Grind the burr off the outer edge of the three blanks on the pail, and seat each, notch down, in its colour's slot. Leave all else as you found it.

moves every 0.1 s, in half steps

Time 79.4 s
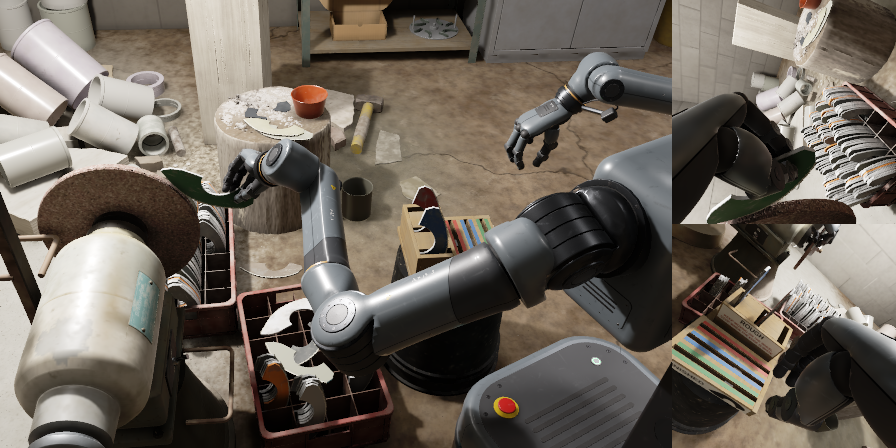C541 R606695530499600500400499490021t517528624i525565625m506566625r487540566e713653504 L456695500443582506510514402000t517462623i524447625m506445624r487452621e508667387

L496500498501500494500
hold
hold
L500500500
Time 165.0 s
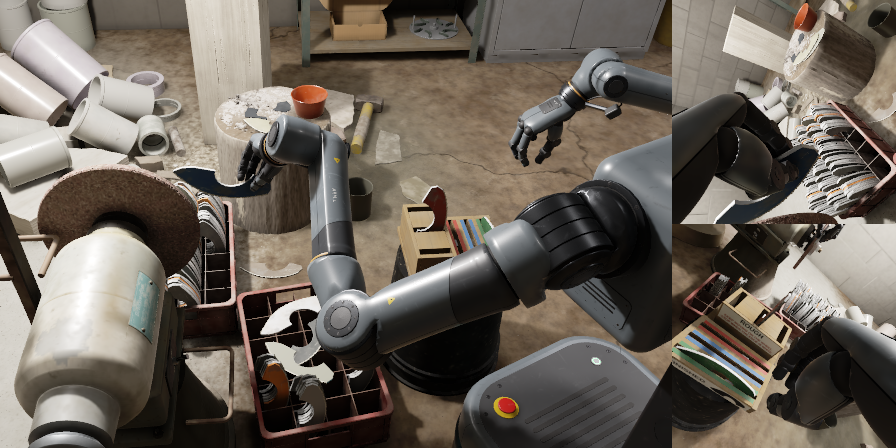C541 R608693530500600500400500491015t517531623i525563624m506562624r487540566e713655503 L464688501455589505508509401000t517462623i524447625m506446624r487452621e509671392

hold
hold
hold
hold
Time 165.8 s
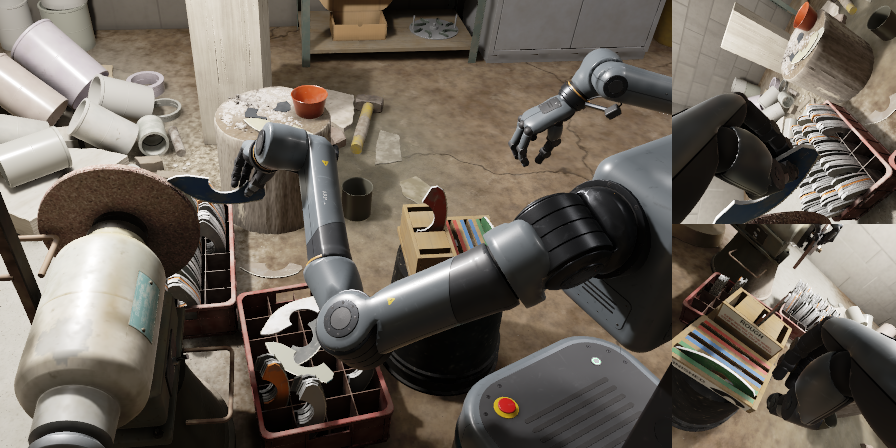C541 R608693530500600500400500491015t517531623i525563624m506562624r487540566e713655503 L461692501459591506509510401000t517462623i524447625m506446624r487452621e510671392

R500500500 L496500498501500494500
L497500500501500494500
Lt507469484i498524487
hold
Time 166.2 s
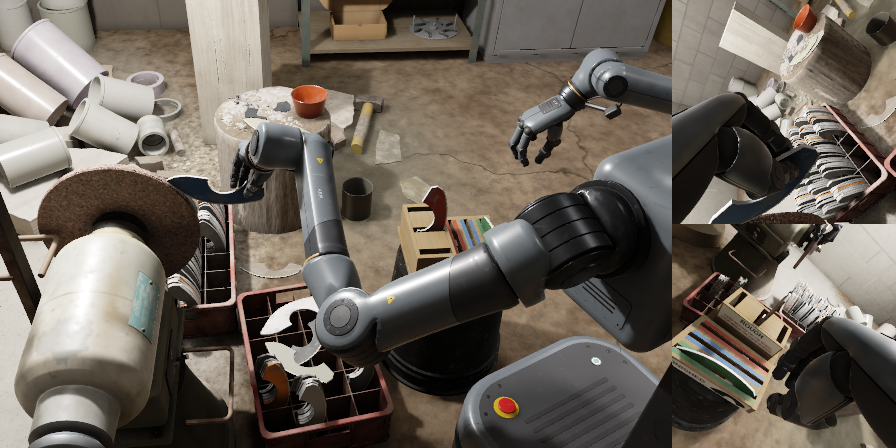C541 R608693530500600500400500491015t517531623i525563624m506562624r487540566e713655503 L460692501463593506509510401000t517462623i524447625m506446624r487452621e509670393

hold
hold
hold
hold
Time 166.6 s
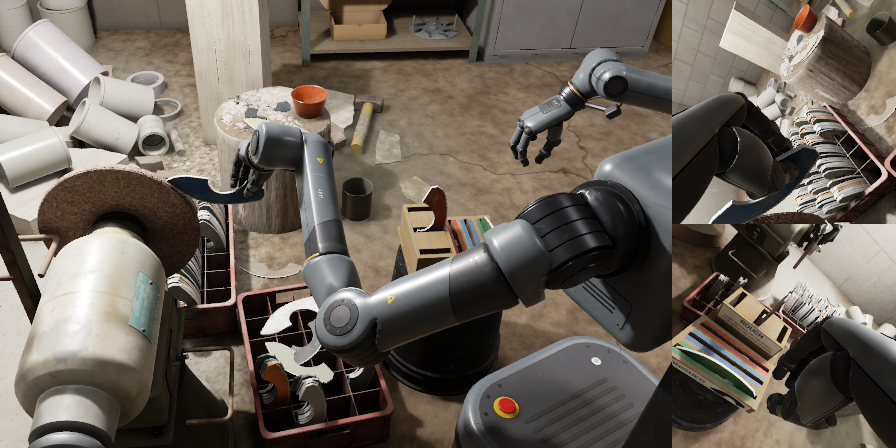C541 R608693530500600500400500491015t517531623i525563624m506562624r487540566e713655503 L460692501463593506509510401000t518462623i524447625m506446624r487452621e509670393

hold
hold
hold
L502500499499500498500
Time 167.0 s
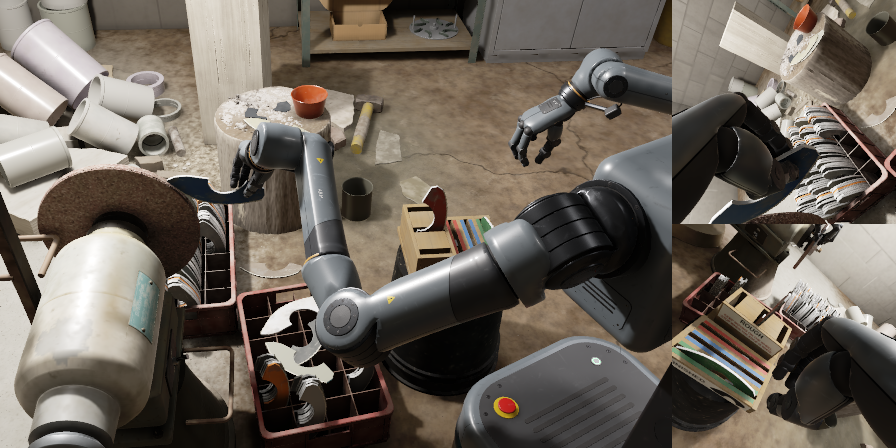C541 R608693530500600500400500491015t517531623i525563624m506562624r487540566e713655503 L460692501463593506509510401000t518462623i524447625m506446624r487452621e509671393

L502502499
hold
hold
hold
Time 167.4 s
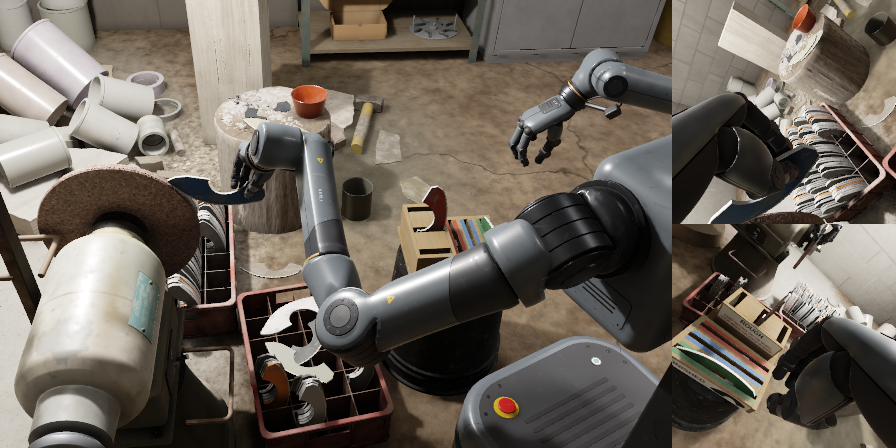C541 R608693530500600500400500491015t517531623i525563624m506562624r487540566e713655503 L461692501463593505509509401000t518462623i524447625m506446624r487452621e509670393

hold
hold
Lt506469485
hold
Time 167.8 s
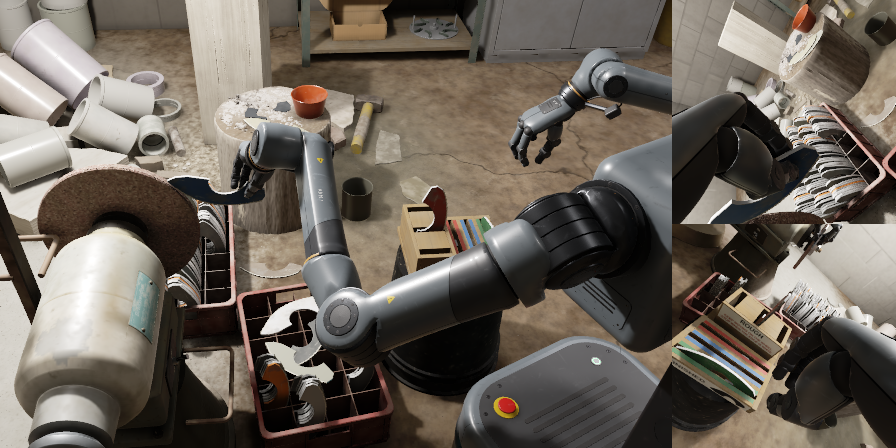C541 R608693530500600500400500491015t517531623i525563624m506562624r487540566e713655503 L461692501463593506509509401000t518462623i524447625m506446624r487452621e509670393

hold
hold
L497498500
L494498499
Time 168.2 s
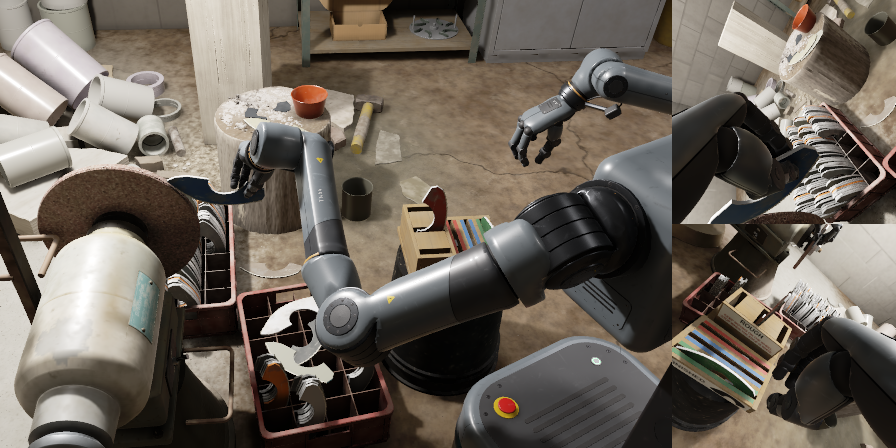C541 R608693530500600500400500491015t517531623i525563624m506562624r487540566e713655503 L460692501463593506509509401000t517462623i524447625m506446624r487452621e509670393

L492498499500500503500
L492504499499500511500
L492510499498500514500
L496508498499500508500
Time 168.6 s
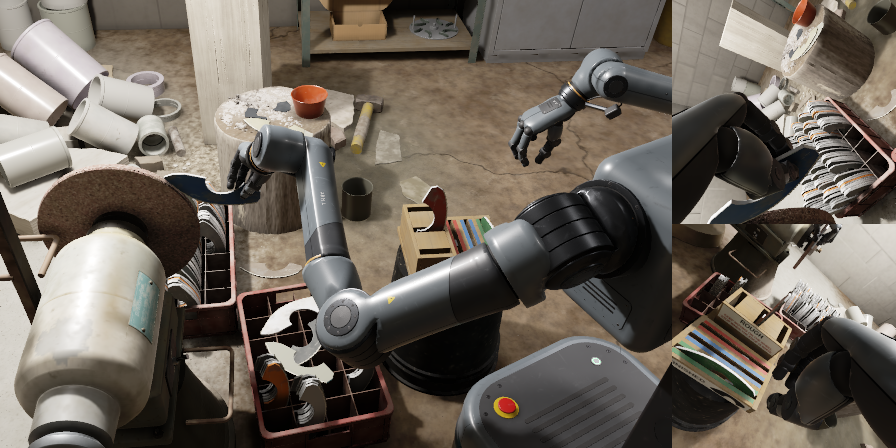C541 R608693530500600500400500491015t517531623i525563624m506562624r487540566e713655503 L459693501457590505508509401000t518462623i524447625m506447624r487452621e509671393

hold
L500500500
hold
hold
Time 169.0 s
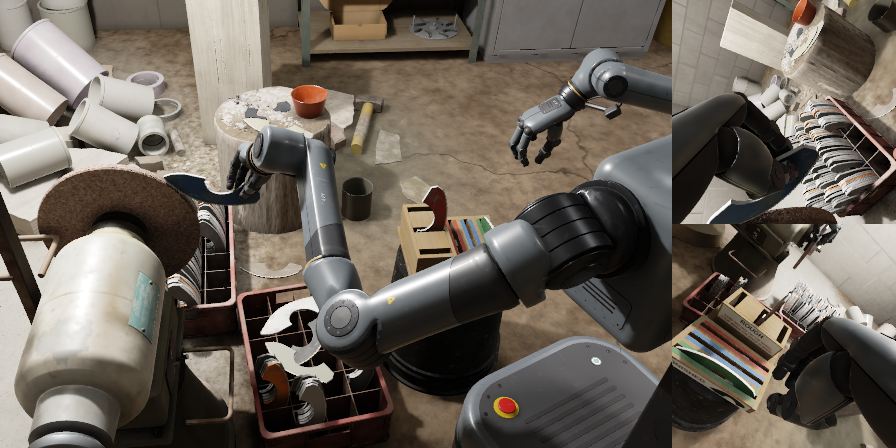C541 R608693530500600500400500491015t517531623i525563624m506562624r487540566e713655503 L458693501456590505508509401000t518462623i524447625m506447624r487452621e510671393

hold
hold
hold
hold
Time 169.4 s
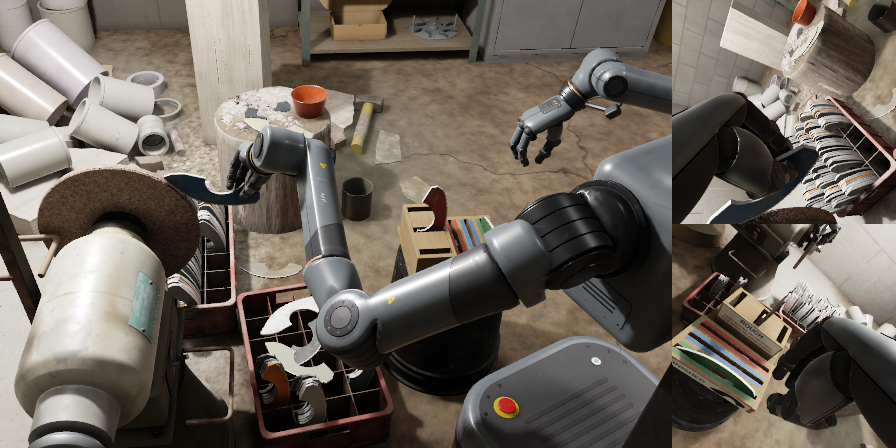C541 R608693530500600500400500491015t517531623i525563624m506562624r487540566e713655503 L458693501456590505508509401000t518462623i524447625m506447624r487452621e510671393

hold
L500498500499500498500
hold
hold
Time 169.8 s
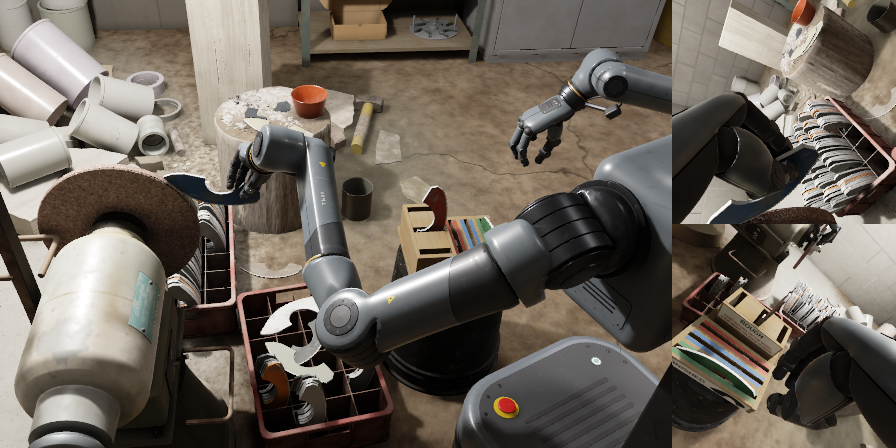C541 R608693530500600500400500491015t517531623i525563624m506562624r487540566e713655503 L458693501457590504508509401000t518462623i524447625m506447624r487452621e509671393

L497498500
hold
L497498500
hold
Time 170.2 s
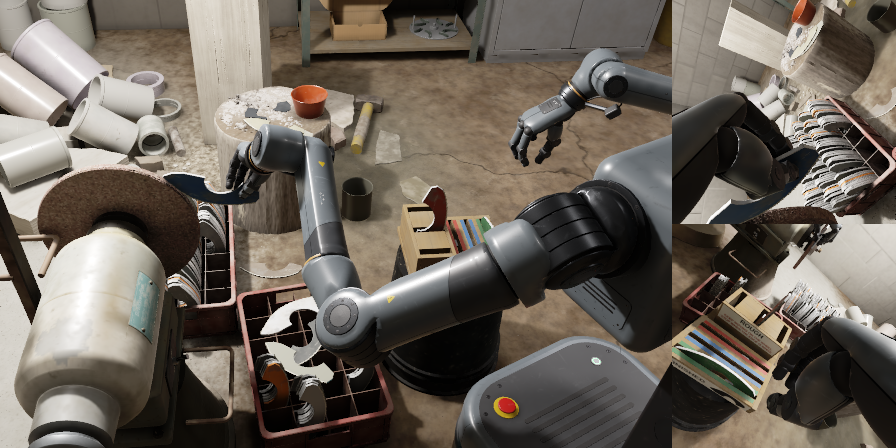C541 R608693530500600500400500491015t517531623i525563624m506562624r487540566e713655503 L458693501457590504508509401000t518462623i524447625m506447624r487452621e509670393

L497498500
L497498500
L497498500
L494498499500500503500
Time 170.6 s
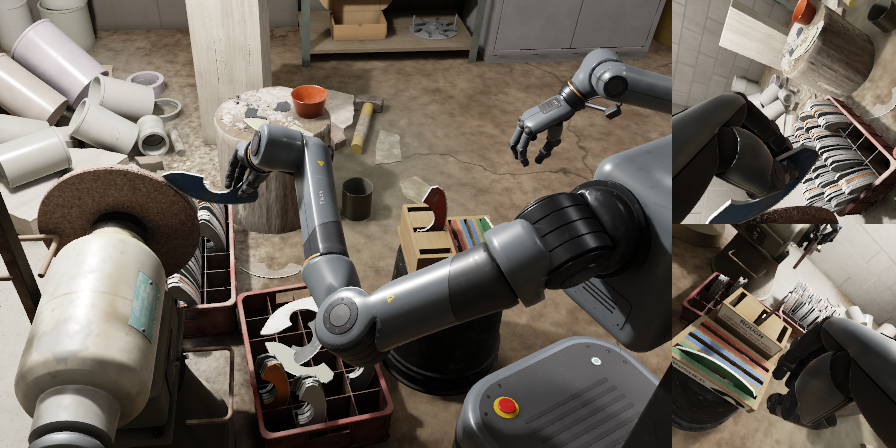C541 R608693530500600500400500491015t517531623i525563624m506562624r487540566e713655503 L457692501457590504508509401000t518462623i524447625m506447624r487452621e509670393

L493498498499500506500t505469485
L492510499498500517500
L492522499497500525500
L497520500496500518500
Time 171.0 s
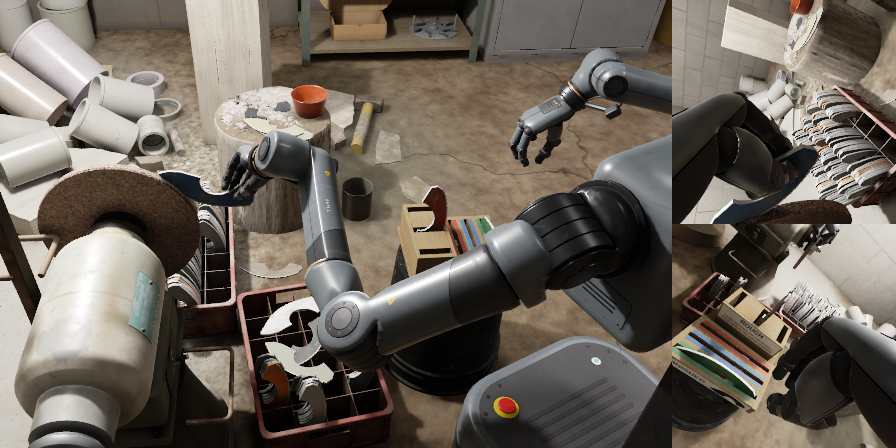C541 R608693530500600500400500491015t517531623i525563624m506562624r487540566e713655503 L455695501445584503507508401000t517462623i524447625m506446624r487452621e510672392

hold
L500498500
hold
hold
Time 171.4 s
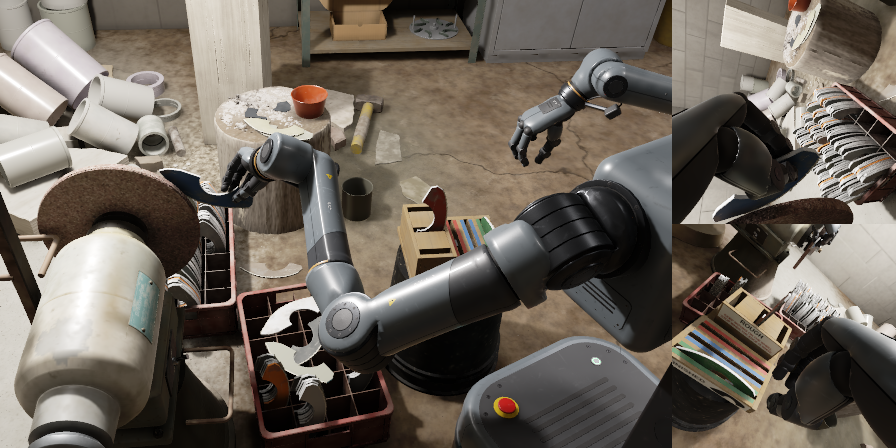C541 R608693530500600500400500491015t517531623i525563624m506562624r487540566e713655503 L455695501445583502507508401000t516462623i524448624m506446624r487452621e510672392

L500500500501502502500
hold
L500500500500500500500
hold
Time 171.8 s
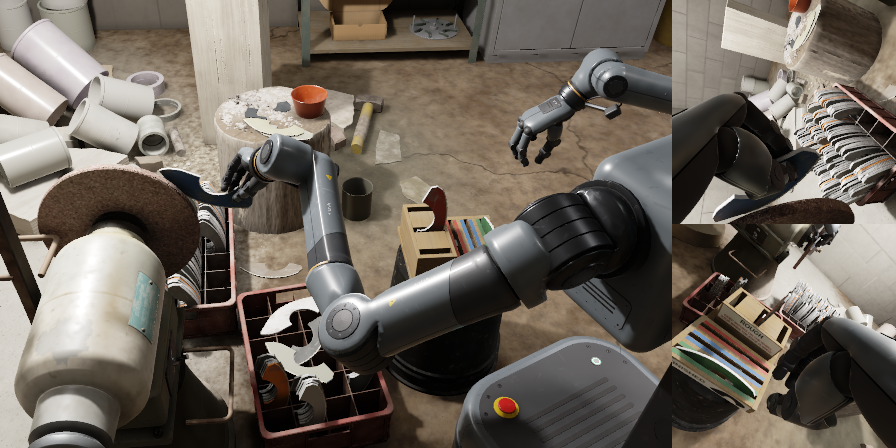C541 R608693530500600500400500491015t517531623i525563624m506562624r487540566e713655503 L455695501444583503507508401000t516462623i524448624m506446624r487452621e510672392

hold
hold
hold
L517486502
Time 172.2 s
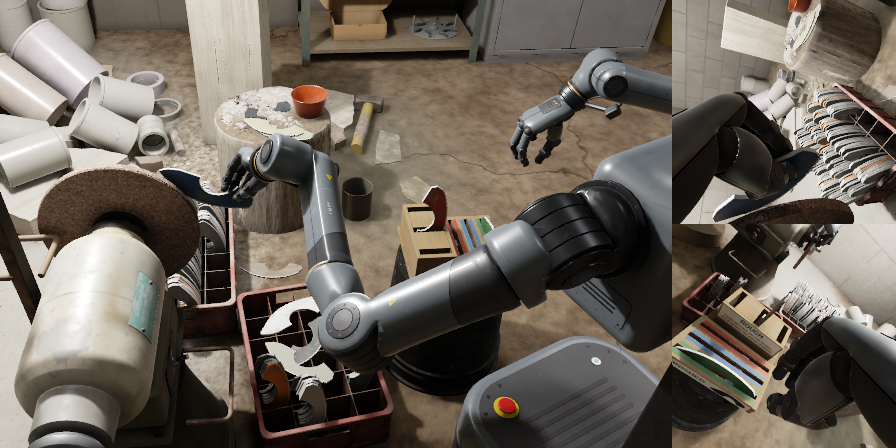C541 R608693530500600500400500491015t517531623i525563624m506562624r487540566e713655503 L456695501444583503507508401000t516462623i524448624m506446624r487452621e510672392

L534472504
L539464505
L535468503
L522480503
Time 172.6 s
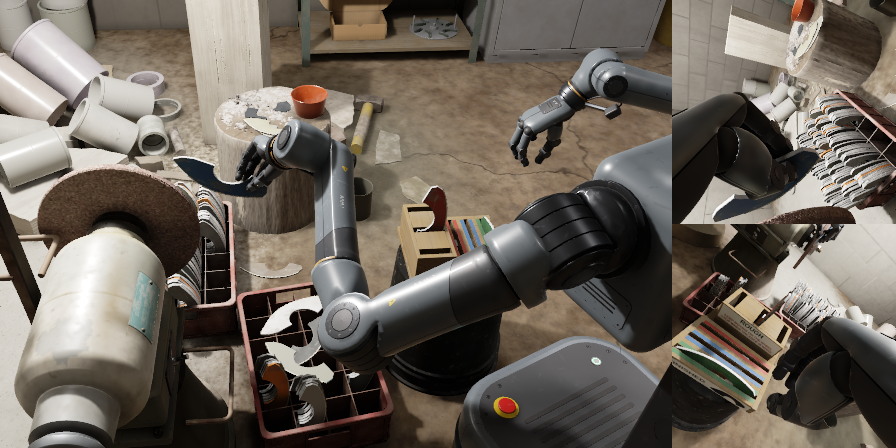C541 R608693530500600500400500491015t517531623i525563624m506562624r487540566e713655503 L463688501444583503507508401000t516462623i524448624m506446624r487452621e510672392

hold
hold
hold
hold
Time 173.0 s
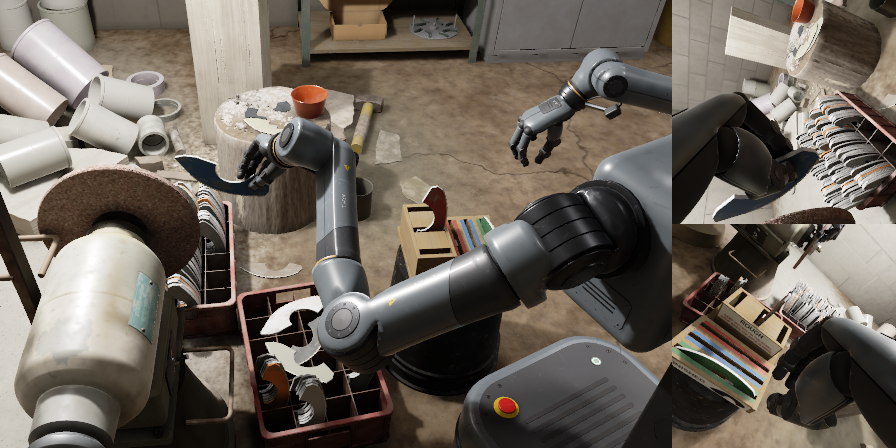C541 R608693530500600500400500491015t517531623i525563624m506562624r487540566e713655503 L464688501444583503507508401000t516462623i524448624m506446624r487452621e510672392

hold
hold
hold
hold
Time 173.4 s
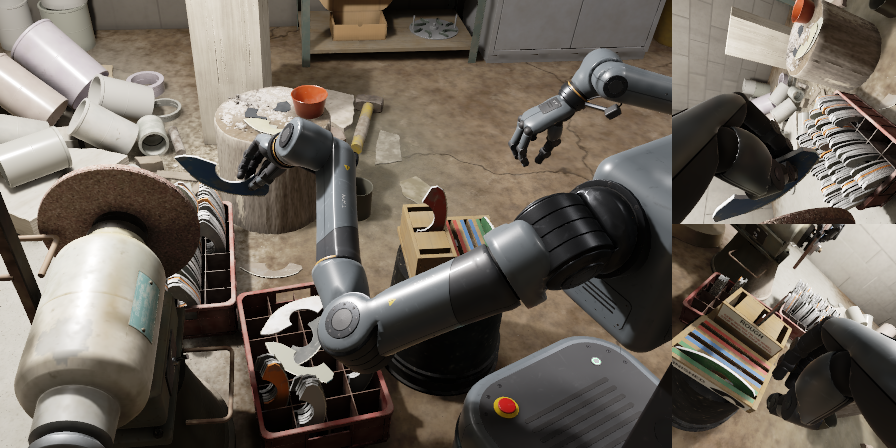C541 R608693530500600500400500491015t517531623i525563624m506562624r487540566e713655503 L464688501444583503507508401000t516462623i524448624m506446624r487452621e510672392

hold
Lt508469485m500513493
hold
hold
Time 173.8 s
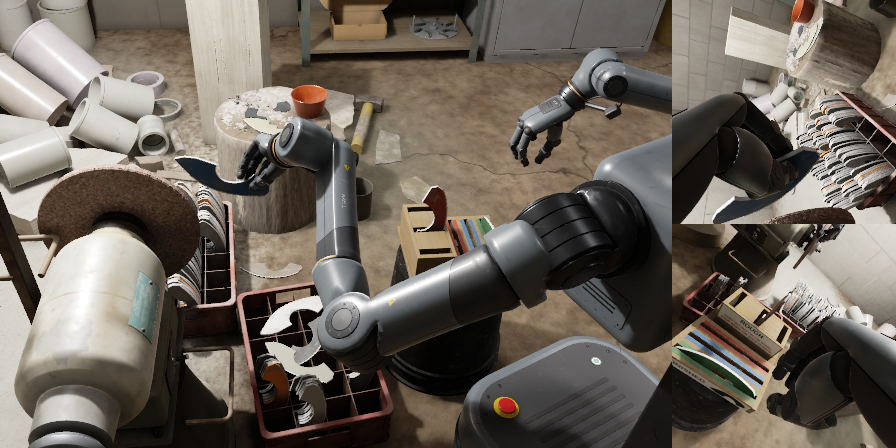C541 R608693530500600500400500491015t517531623i525563624m506562624r487540566e713655503 L464688501444583503507508401000t517462623i524448624m506446624r487452621e510672392

hold
hold
hold
hold
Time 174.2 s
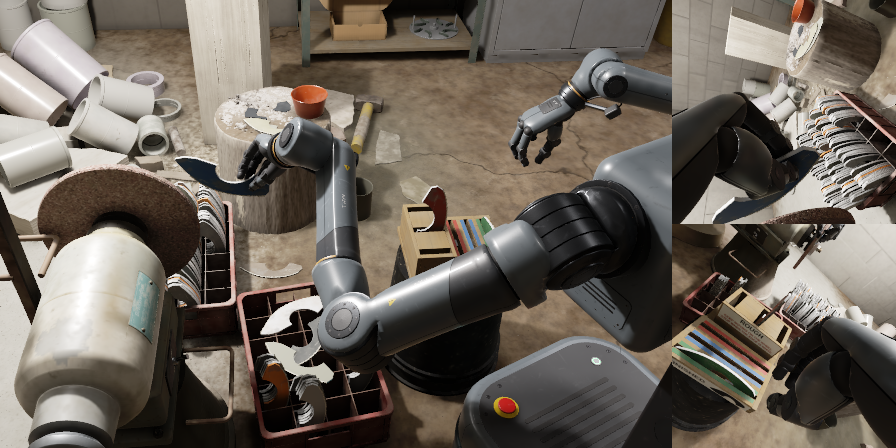C541 R608693530500600500400500491015t517531623i525563624m506562624r487540566e713655503 L464688501444583503507508401000t517462623i524448624m506446624r487452621e510672392

hold
hold
hold
hold
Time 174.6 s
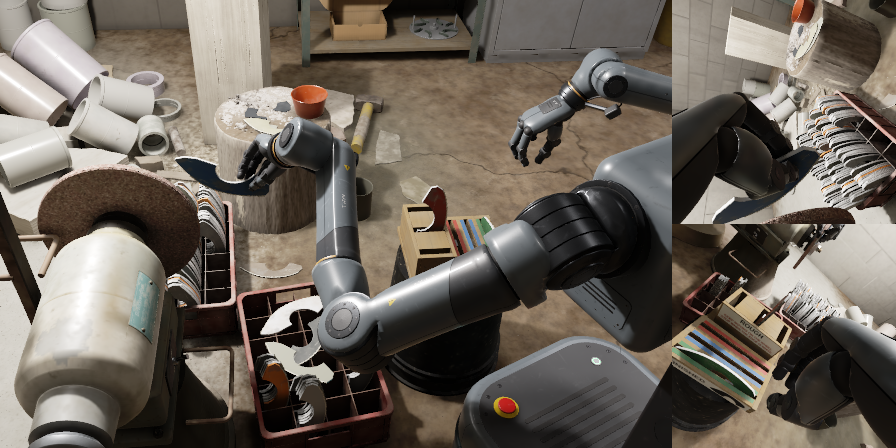C541 R608693530500600500400500491015t517531623i525563624m506562624r487540566e713655503 L464688501444583503507508401000t517462623i524448624m506446624r487452621e510672392

hold
hold
hold
hold
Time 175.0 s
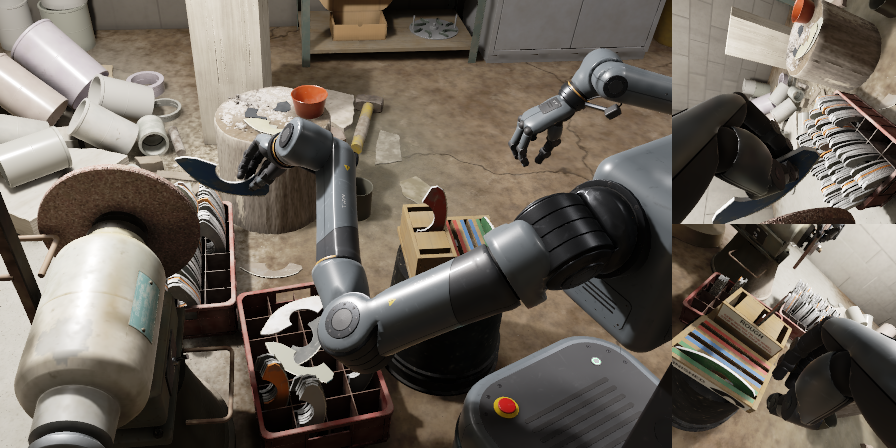C541 R608693530500600500400500491015t517531623i525563624m506562624r487540566e713655503 L464688501444583503507508401000t517462623i524448624m506446624r487452621e510672392

hold
hold
hold
hold
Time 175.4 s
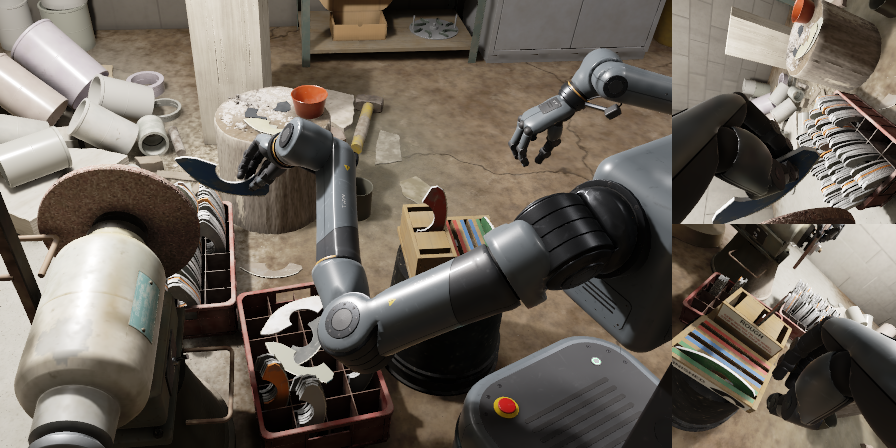C541 R608693530500600500400500491015t517531623i525563624m506562624r487540566e713655503 L464688501444583503507508401000t517462623i524448624m506446624r487452621e510672392

hold
hold
hold
hold
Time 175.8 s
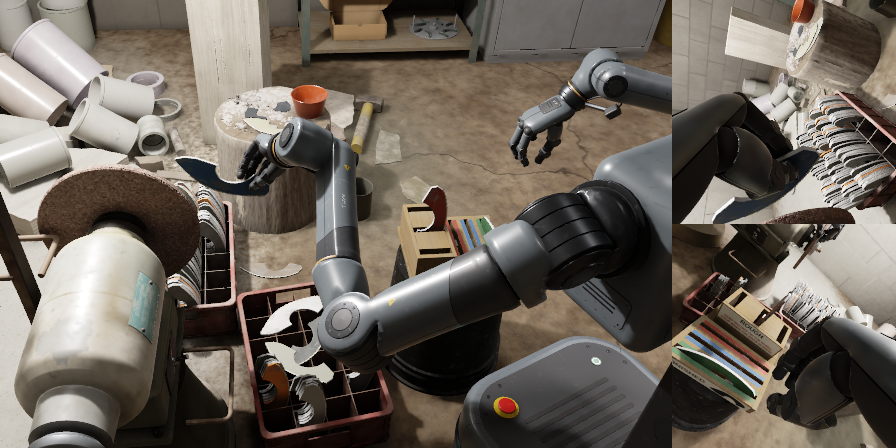C541 R608693530500600500400500491015t517531623i525563624m506562624r487540566e713655503 L464688501444583503507508401000t517462623i524448624m506446624r487452621e510672392

L497500500
L492508499500496503500
L483516498499494506500
L479520499499494506500
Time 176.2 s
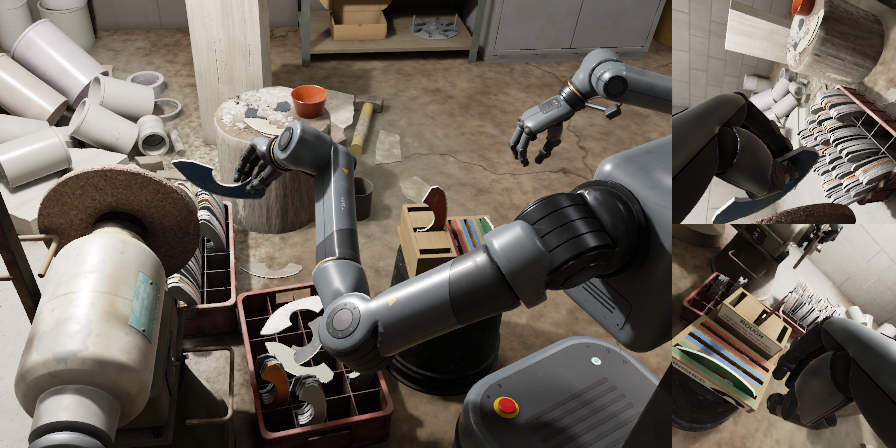C541 R608693530500600500400500491015t517531623i525563624m506562624r487540566e713655503 L461690501442582501509508401000t517462623i524448624m506446624r487452621e511672392

L476520499499492506500
L476520499498492507500
L479520499499494506500
L484512500500496500500
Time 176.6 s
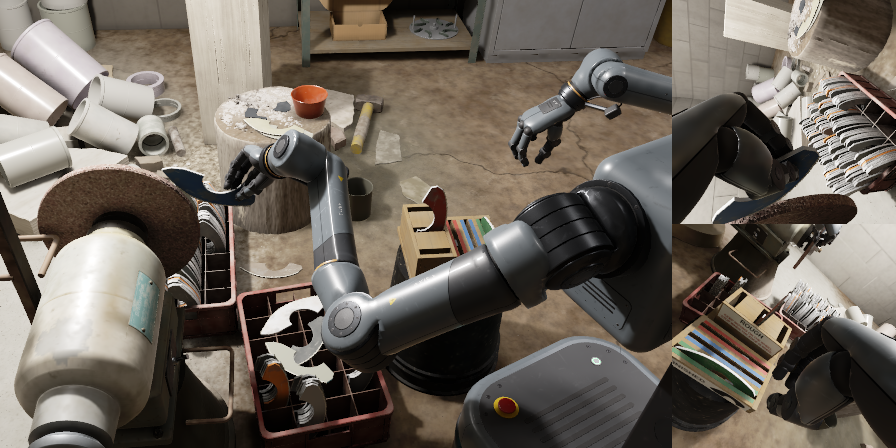C541 R608693530500600500400500491015t517531623i525563624m506562624r487540566e713655503 L456695501440580498514508401000t517462623i524448624m506446624r487452621e511674394

L490506497501498494500
L496500498501500494500
L497500500501500494500
hold
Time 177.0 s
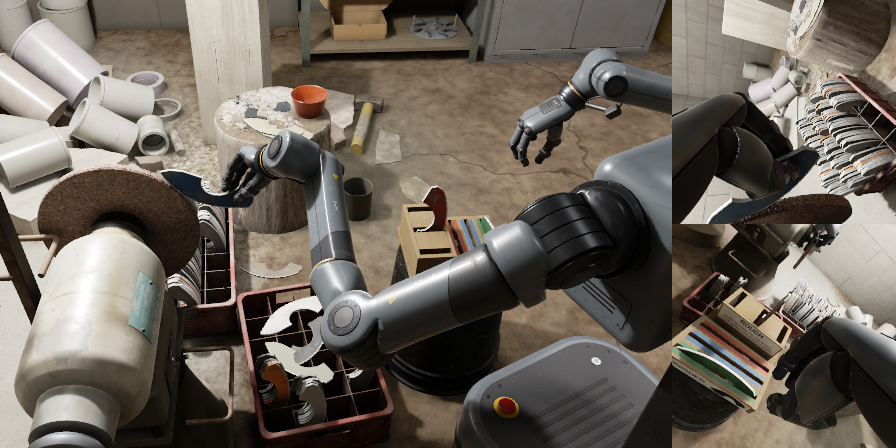C541 R608693530500600500400500491015t517531623i525563624m506562624r487540566e713655503 L455695501443582498515507401000t518463623i524448624m506447624r487452621e511673394

hold
Lt505469485
hold
hold
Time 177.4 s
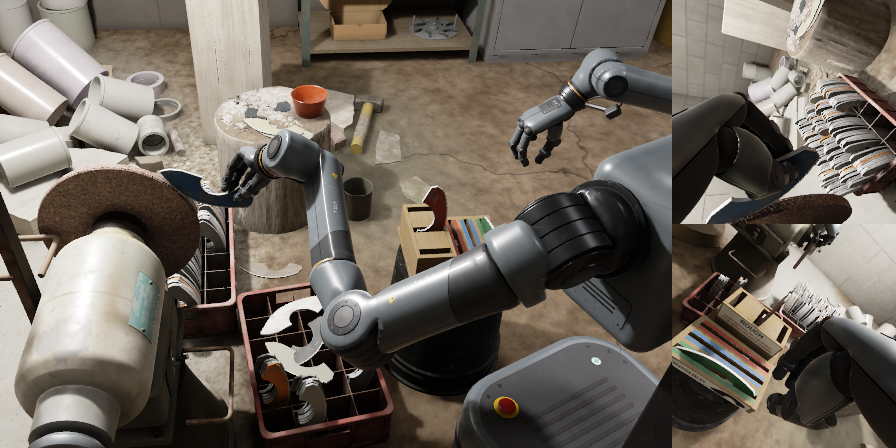C541 R608693530500600500400500491015t517531623i525563624m506562624r487540566e713655503 L455695501443582498515507401000t517462623i524448624m506447624r487452621e511673395

hold
hold
hold
hold
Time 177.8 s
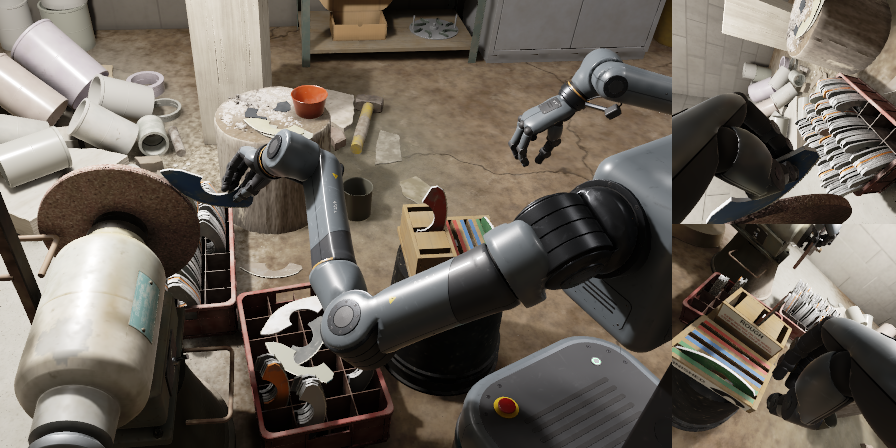C541 R608693530500600500400500491015t517531623i525563624m506562624r487540566e713655503 L455695501443582498515507401000t517462623i524448624m506447624r487452621e511673395

hold
hold
hold
L499500498499504498500
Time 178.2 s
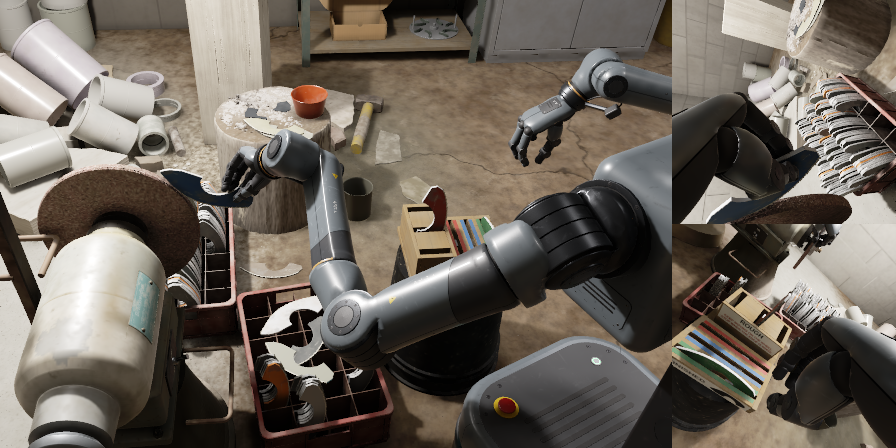C541 R608693530500600500400500491015t517531623i525563624m506562624r487540566e713655503 L455695501443582498515507401000t517462623i524448624m506447624r487452621e511673394

L499500498499506498500
L499500498499504498500
L499500498
hold
